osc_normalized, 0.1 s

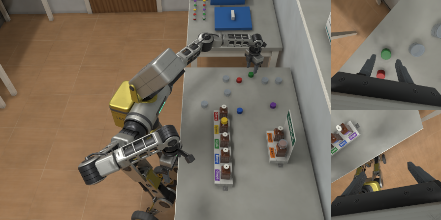R 281 -290 326, 0 0 -100, 0 -100 0, 110. L 411 633 60, -1 0 -100, 77 -64 0, 52. Base. Camera 588 -893 1469, -30 58 -76, 92 37 -8

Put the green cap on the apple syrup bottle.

[0.000, 0.000, 0.000, 0.000, 0.000, 0.000, -1.00, 0.000, 0.000, 0.000, 0.000, 0.000, 0.000, 0.06, 0.000, 0.000, 0.000]
